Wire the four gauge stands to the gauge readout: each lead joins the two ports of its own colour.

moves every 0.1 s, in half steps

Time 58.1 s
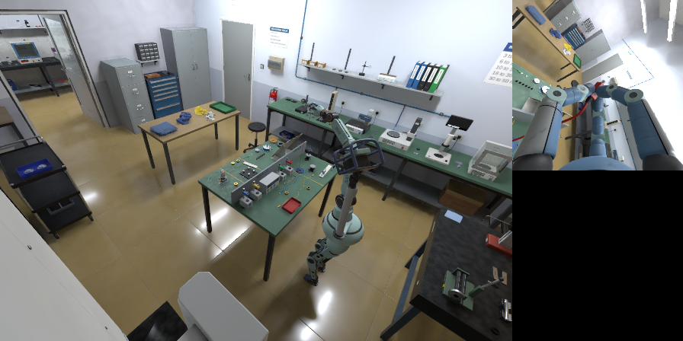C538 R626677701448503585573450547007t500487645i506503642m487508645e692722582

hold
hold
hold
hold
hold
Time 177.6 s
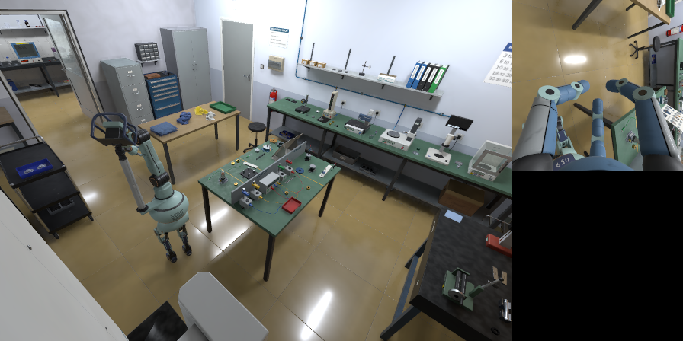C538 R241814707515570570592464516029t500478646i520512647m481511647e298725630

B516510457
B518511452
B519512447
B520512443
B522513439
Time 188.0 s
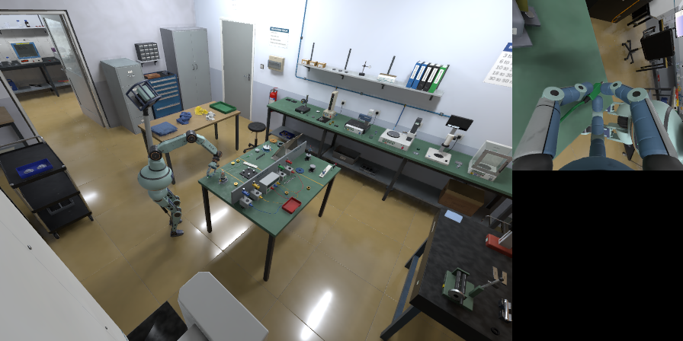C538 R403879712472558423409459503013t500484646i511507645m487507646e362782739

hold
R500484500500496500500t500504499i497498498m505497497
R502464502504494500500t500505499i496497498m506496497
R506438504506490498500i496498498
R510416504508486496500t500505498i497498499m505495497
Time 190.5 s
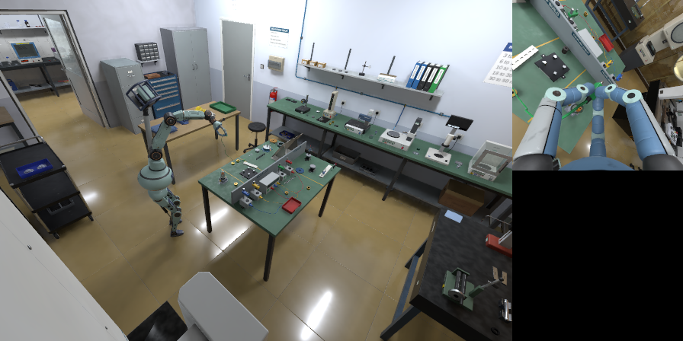C538 R445771741572556458464478409004t500486645i504502642m490507645e321734731

R529406523481472485500t500513493i497498498m513485489
R527406523479472485500
R525404519477474483500t500512494i499500500m511485490
R523402517477478483500t500513493i498499499m513484489
R515400511479480483500
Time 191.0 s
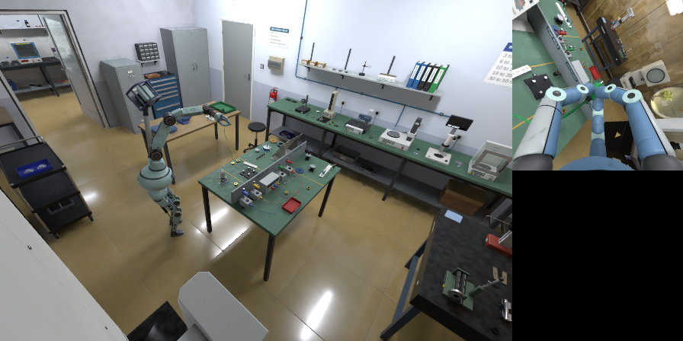C538 R453745747587538469482465408004t500486645i503502642m489507645e320733730

R506402508481482485500
R494408498483486487500i498499500
R486418491487488487500
R479422485491490488500
R473424479494494490500i499500500m513484488
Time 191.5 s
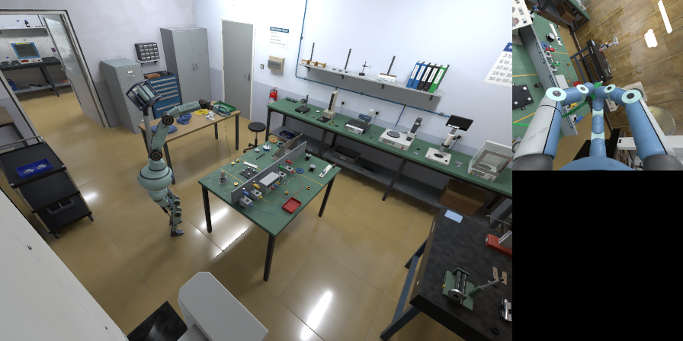C538 R452718747595521477490452413004t500486645i503502642m489507645e316731728

R467430476496496492500
R463434472498496492500
R460436470498496494500t500509495i504503502m508488493
R460436470500496494500
R459436472500498492500t500510495m509487493
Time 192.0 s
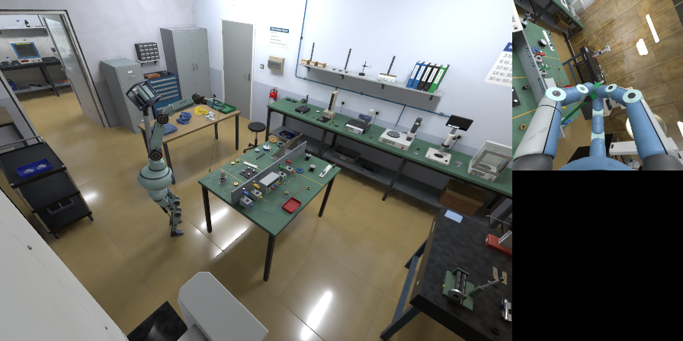C538 R442699740597514481490451413006t500486645i506504643m489507645e307726723

R461438472498498492500t500508496i498499498m506492495
R460438470498498492500t500507497i499499499m504494497
R460438470500498492500
R458438470500500492500m505493497
R461440472498500490500
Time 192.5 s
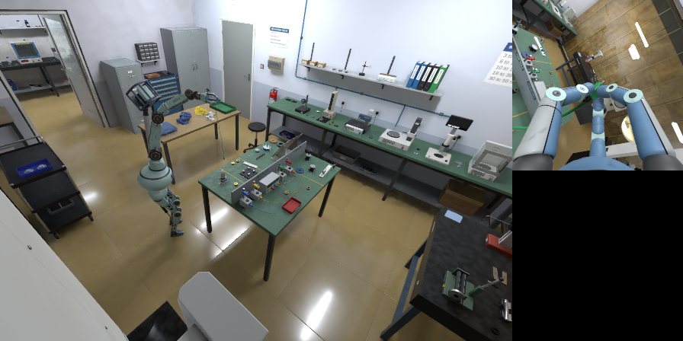C538 R431682732598507482488451414007t500486645i505503643m489508645e299724719

R469450478498500492500
R479468485498500494500
R490484491
hold
hold
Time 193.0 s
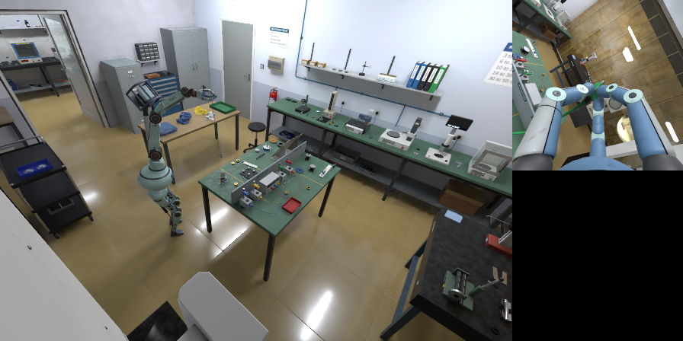C538 R426674728598502482486450415007t500486645i505503643m489508646e296723718

hold
hold
hold
hold
hold
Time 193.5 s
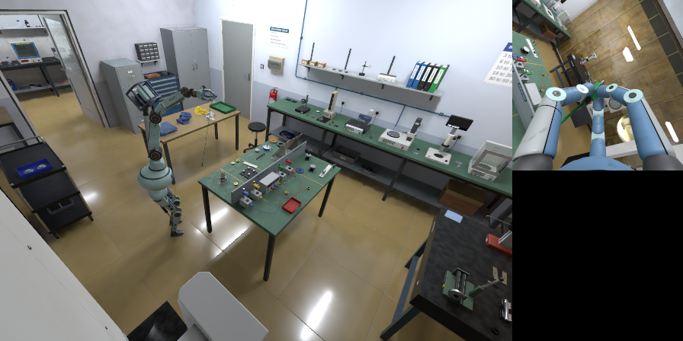C538 R426674728598502482486450415007t500486645i505503643m489508646e296723718

hold
hold
hold
hold
hold
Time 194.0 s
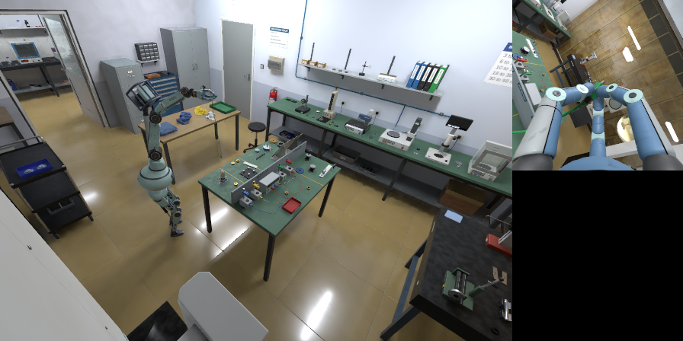C538 R426674728598502482486450415007t500486645i505503643m489508646e296723718

hold
hold
hold
hold
hold
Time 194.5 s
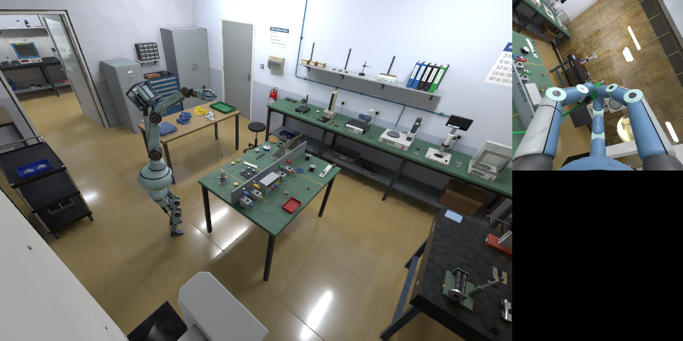C538 R426674728598502482486450415007t500486645i505503643m489508646e296723718

hold
hold
Rt500505498m506492496
hold
hold
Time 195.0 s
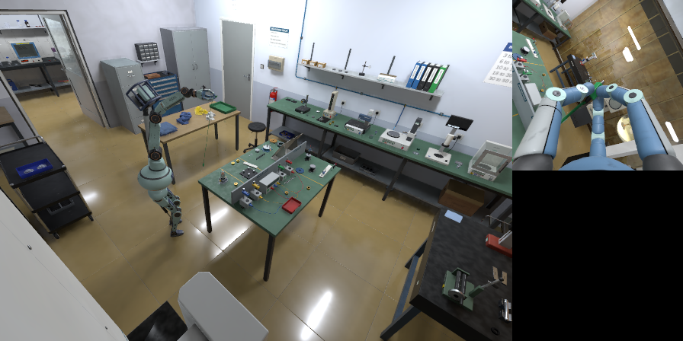C538 R426674728598502482486450415007t500486646i505503643m489508646e296723718

hold
hold
hold
hold
hold
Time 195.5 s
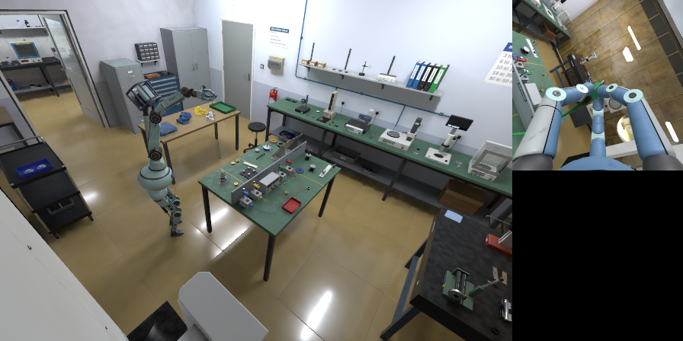C538 R426674728598502482486450415007t500486646i505503643m489507646e296723718

hold
hold
hold
hold
hold
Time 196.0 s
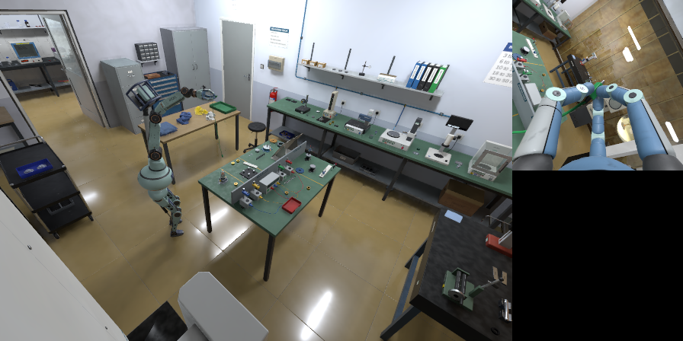C538 R426674728598502482486450415007t500486646i505503643m489507646e296723718

hold
hold
hold
hold
hold
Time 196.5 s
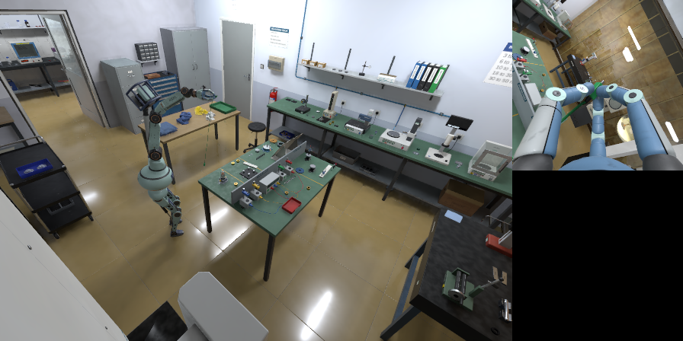C538 R426674728598502482486450415007t500486646i505503643m489507646e296723718

hold
hold
hold
hold
hold
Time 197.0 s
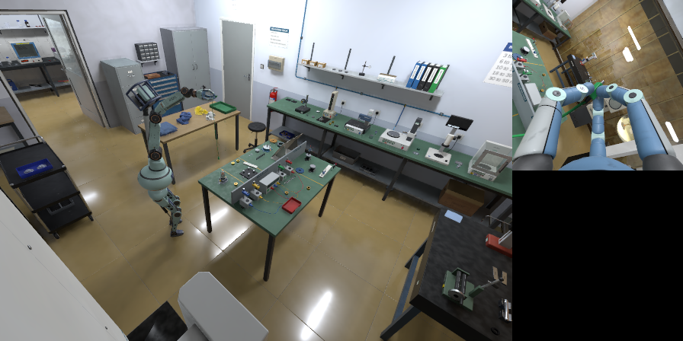C538 R426674728598502482486450415007t500486646i505503643m489507646e296723718

hold
hold
hold
hold
hold
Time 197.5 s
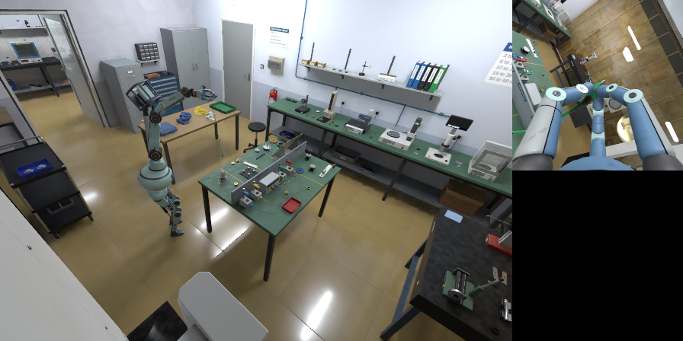C538 R426674728598502482486450415007t500486646i505503643m489507646e296723718

hold
hold
hold
hold
hold
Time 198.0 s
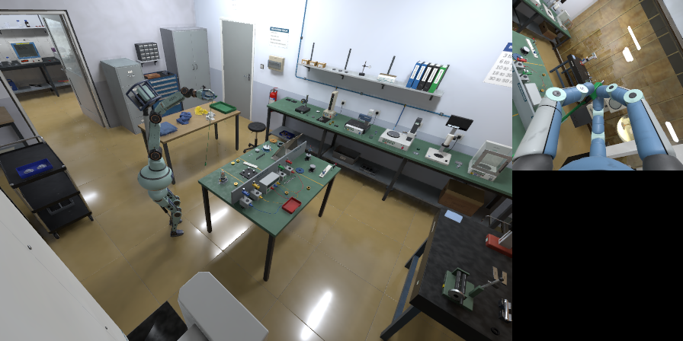C538 R426674728598502482486450415007t500486646i505503643m489507646e296723718

hold
hold
B501498497
B503495492
B505491487
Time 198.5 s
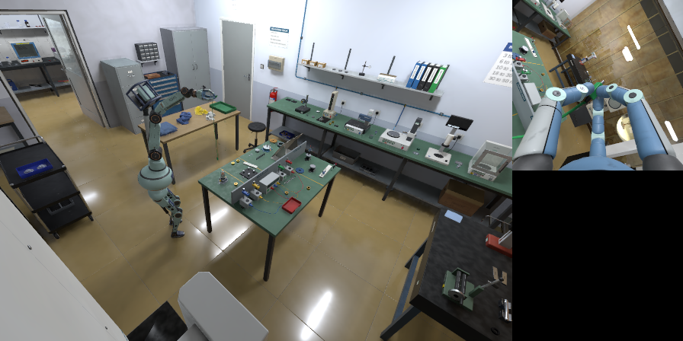C538 R426674727598502482485450415007t500486646i505503643m489507646e297723717

B507488482
R504500498 B509485476
B511481471
B512478467
Rt500506497m504492496 B514475462
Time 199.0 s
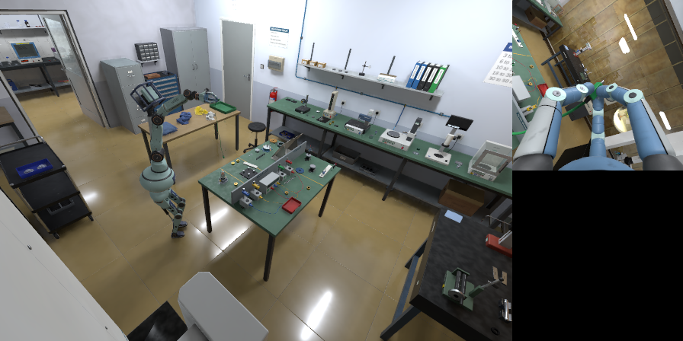C538 R435674705596502472477450417007t500486646i505503643m489507646e305723708

B516472458
B517470454
B518467450
B518466448
B519463444
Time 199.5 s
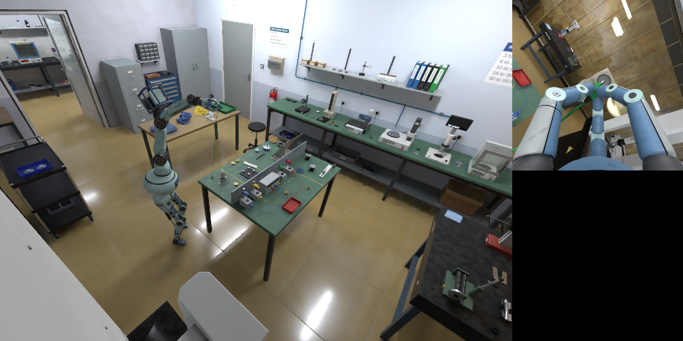C538 R446674665590502455462450422007t500486646i505503643m489507645e318723691

B520462442
B521461441
B522460440
B522459438
B521460440
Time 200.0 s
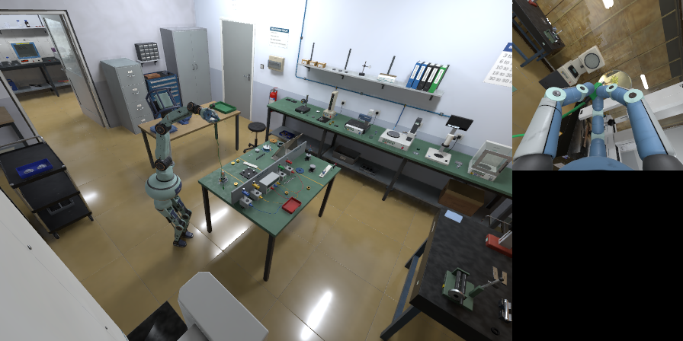C538 R448674612577502437446450433007t500486646i505503643m489507645e329723666

B521460440
B521460440
B521461441
B520463443
B519465446
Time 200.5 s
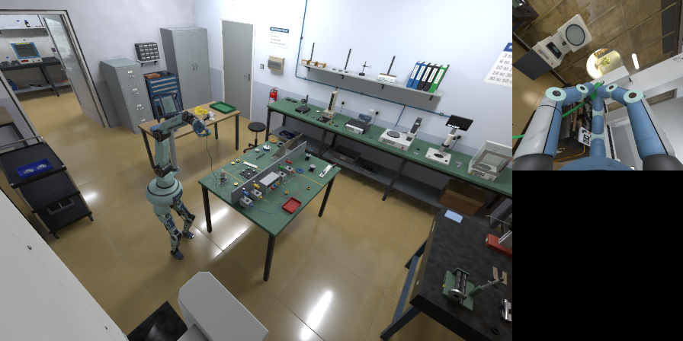C538 R438675560561502421432450446007t500486646i505503643m489507645e335723640

B519466448
B518468451
B516471456
B514474461
B513476464
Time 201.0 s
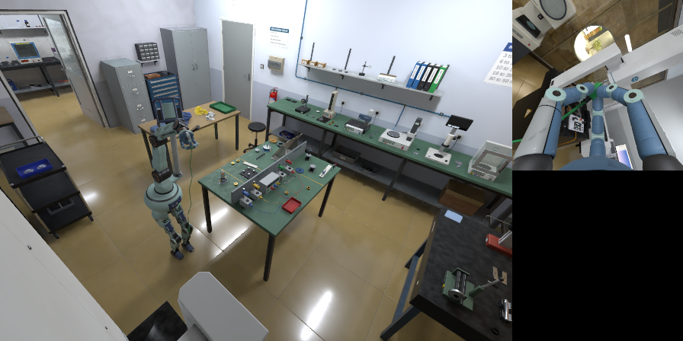C538 R424675525548502412425450458007t500486646i505503643m489507645e335723618

B512480468
B510483473
B508486478
B506489484
B504493490
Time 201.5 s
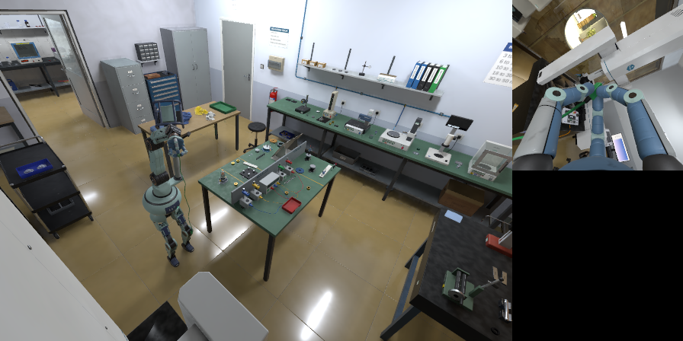C538 R411674502538502407420450466007t500486646i505503643m489507645e333723607

B502497495
hold
hold
hold
hold
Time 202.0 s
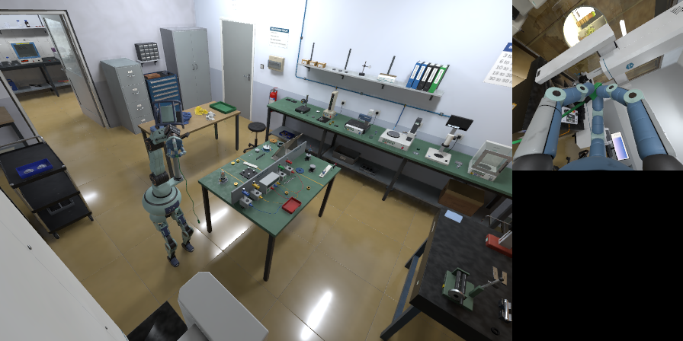C538 R410674501537502407420450467007t500486646i505503643m489507645e333723606

hold
hold
hold
hold
hold
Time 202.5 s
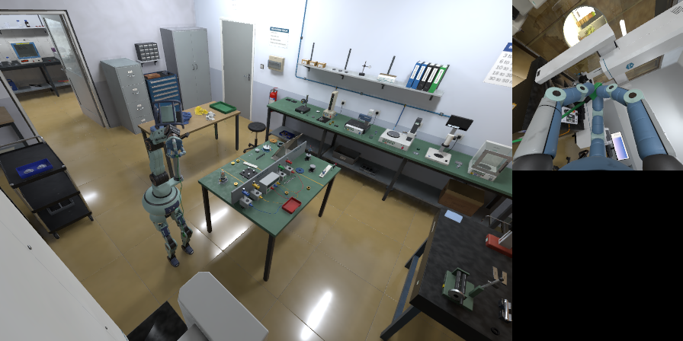C538 R410674501537502407420450467007t500486646i505503643m489507645e333723606

B501500500
B505500500
B510499499
B515498499
B520498499
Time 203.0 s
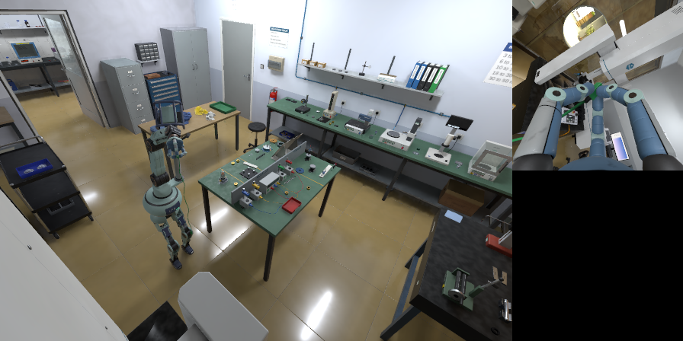C538 R412674499537502407420450467007t500486646i505503643m489507645e336723603

B525498499
B529498499
B533497498
B537497498
B542496498
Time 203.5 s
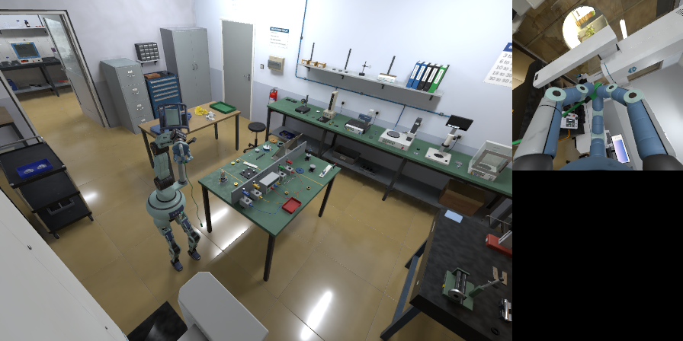C538 R424674487536502407420450468007t500486646i505503643m489507645e348723592

B546496498
B549496497
B553496497
B556495497
B559494497
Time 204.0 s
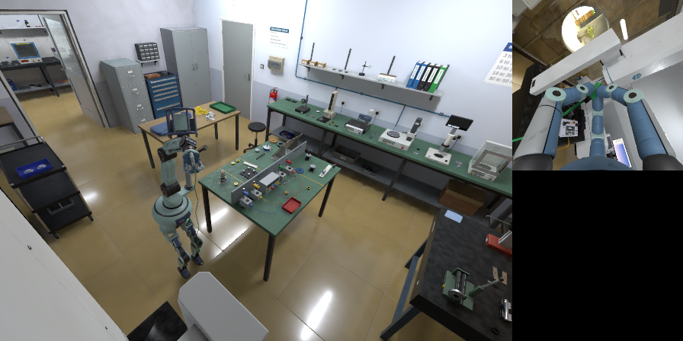C538 R443674467535502406419450469007t500486646i505503643m489507645e368723573

B561494497
B564494497
B566494496
B570494496
B571494496
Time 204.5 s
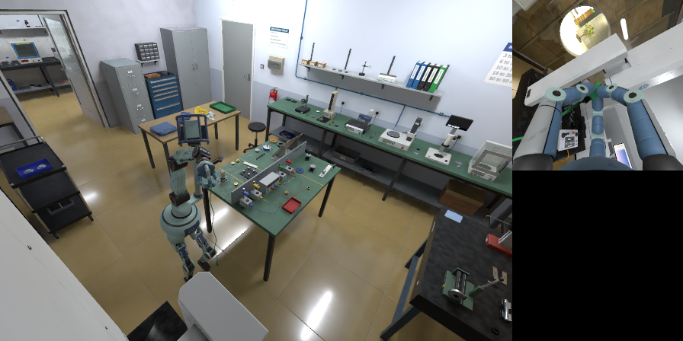C538 R466674441534502406419450470007t500486646i505503643m489507645e393723548

B572494497
B573494497
B574494496
B574493496
B575493496
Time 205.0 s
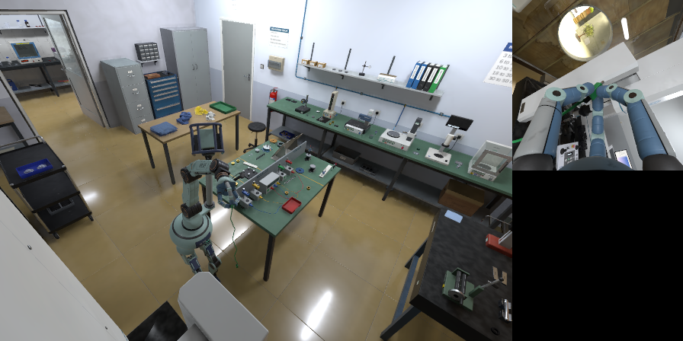C538 R491674414533502406419450471007t500486646i505503643m489507645e421723520

B576493496
B576493496
B574493496
B574494496
B573494496
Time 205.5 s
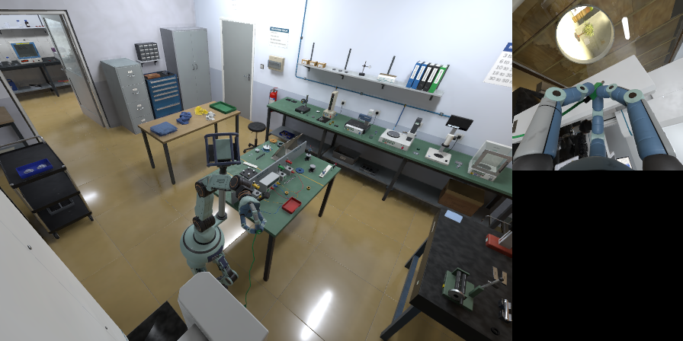C538 R517674384531502405418450472007t500486646i505503643m489507645e449723490

B571494496
B569494496
B566494497
B564494497
B560494497
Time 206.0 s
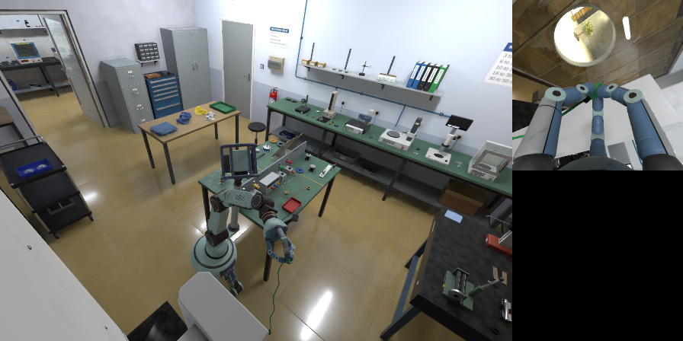C538 R544675353530502405418450473007t500486646i505503643m489507645e474723463

B558495497
B555495497
B551496497
B547496498
B543496498
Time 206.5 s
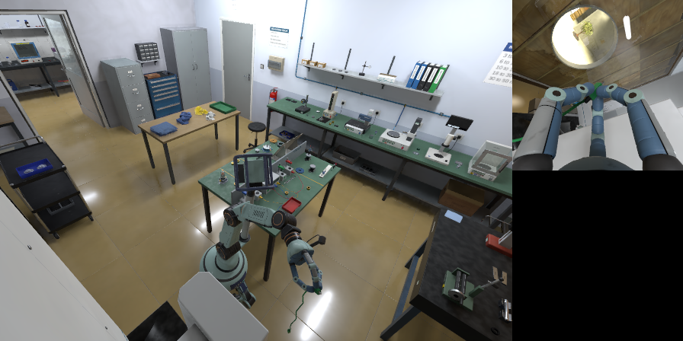C538 R563675330529502404418450474007t500486646i505503643m489507645e494723441

B539496498
B535497498
B531498498
B526498498
B522498499
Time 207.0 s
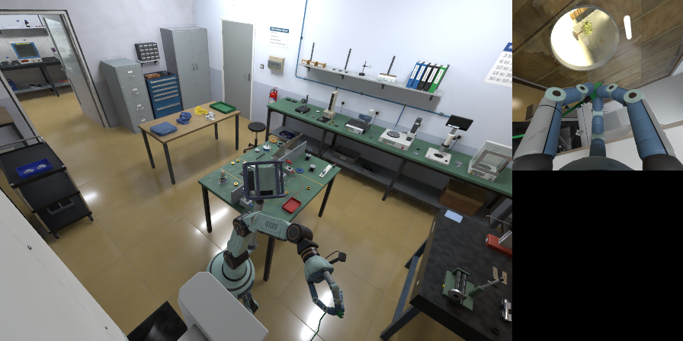C538 R574675316528502404417450475007t500486646i505503643m489507645e506723428

B517498500
B512499500
B508499499
hold
hold
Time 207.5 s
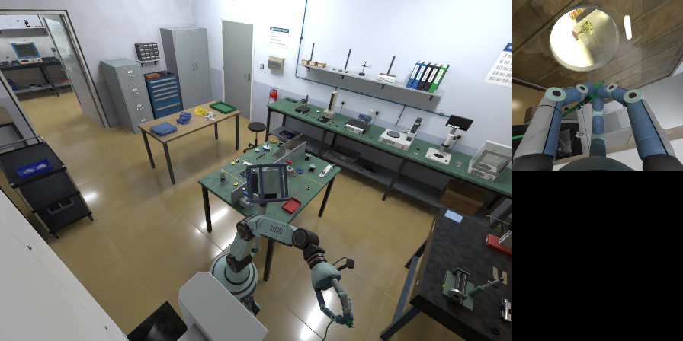C538 R578674311528502404417450475007t500486646i505503643m489507645e510723423

hold
hold
hold
hold
hold
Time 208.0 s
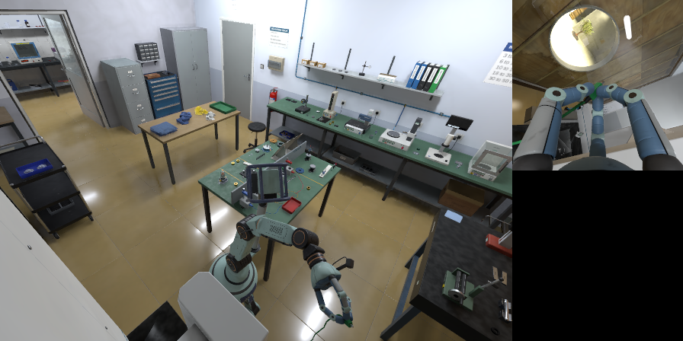C538 R577674312528502404417450475007t500486646i505503643m489507645e510723423

hold
hold
hold
B501500501
B504500506
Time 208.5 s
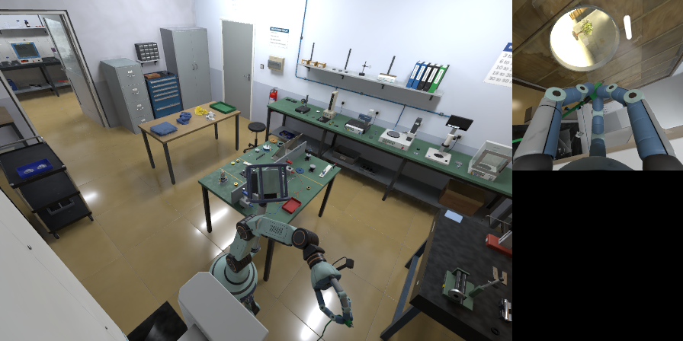C538 R577674312528502404417450475007t500486646i505503643m489507645e510723423

B509501513
B514501520
B520502527
B524502533
B528502538
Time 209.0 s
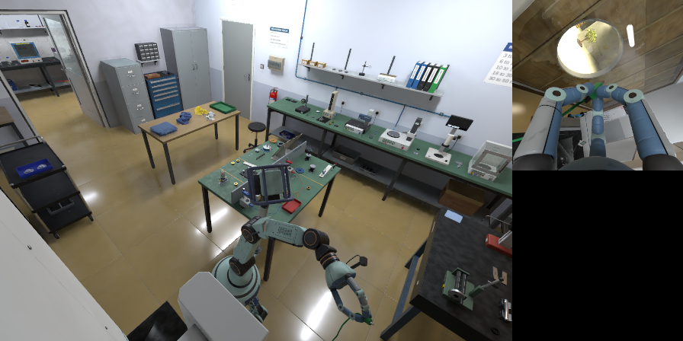C538 R594674313536502407420450468007t500486646i505503643m489507645e518723419

B532503545
B536504550
B541505557
B545505562
B547505565
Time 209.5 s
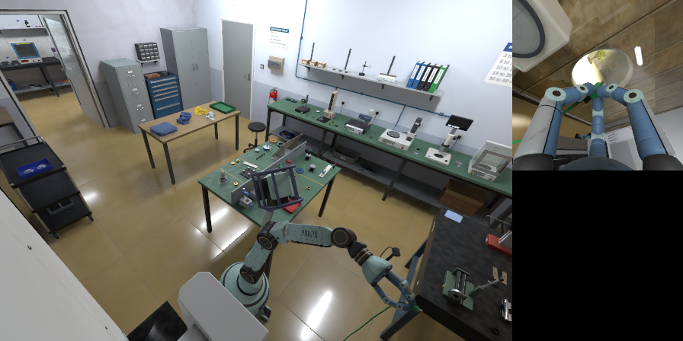C538 R633674323553502416427450453007t500486646i505503643m489507645e537723411

B550506570
B553507574
B555507577
B557507580
B558508582
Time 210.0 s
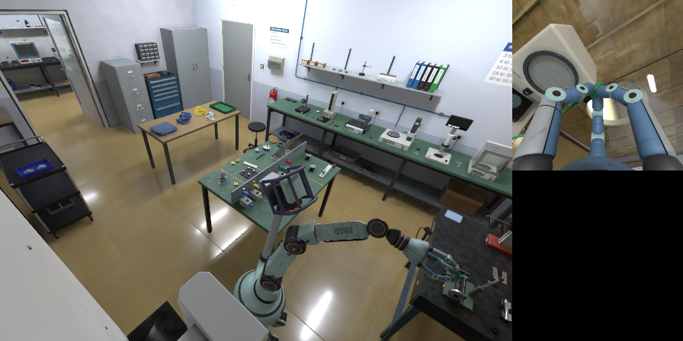C538 R683674348575502433443450435007t500486646i505503643m489507645e567723407

B560509584
B561508584
B562508586
B560508584
B561509585
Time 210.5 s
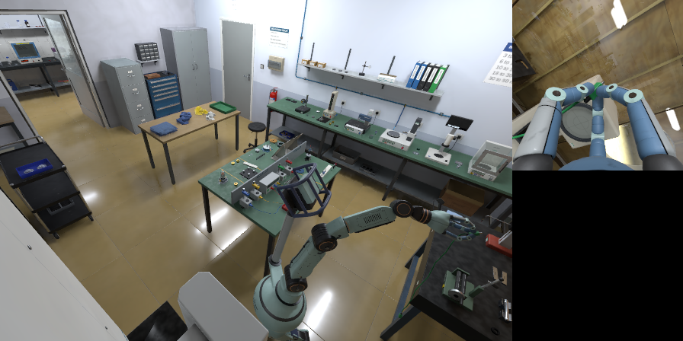C538 R725675388590502457464450421007t500486646i505503643m489507645e600723413

B559508583
B558508582
B557508581
B556507578
B554506575
